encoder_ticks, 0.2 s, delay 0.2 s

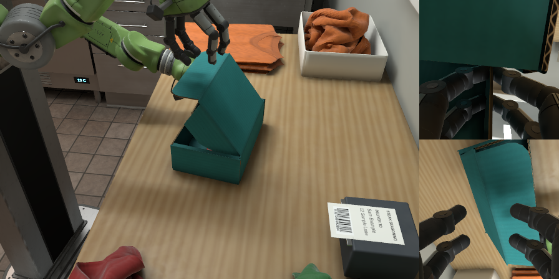R joints -26 -13 70 78 63 -159 -74, 489 -31 244, 32 4 -95, -92 26 -30, 44, tips 19 -31 146, 18 30 147, -18 30 146, -18 -30 147. L joints -29 -36 31 92 -59 -38 -2, 523 97 106, 97 4 -23, -5 100 -8, 0, tips 18 7 145, 18 -5 145, -18 -8 146, -18 5 146. Torso joints 832. Base. Camera 709 -727 613, -22 75 -63, 96 28 0
1757,1896,2847,2936,2765,240,1207,44,19,-31,146,18,30,147,-18,30,146,-18,-30,147,1720,1638,2403,3100,1372,1620,2021,0,18,7,145,18,-5,145,-18,-8,146,-18,5,146,832,0,0,2048

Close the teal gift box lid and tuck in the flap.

1734,1956,2883,2737,2847,176,1160,45,19,-31,146,18,30,146,-18,30,146,-18,-30,147,1722,1639,2405,3097,1377,1620,2019,0,19,-17,130,18,27,123,-18,25,127,-18,-29,121,832,0,0,2048
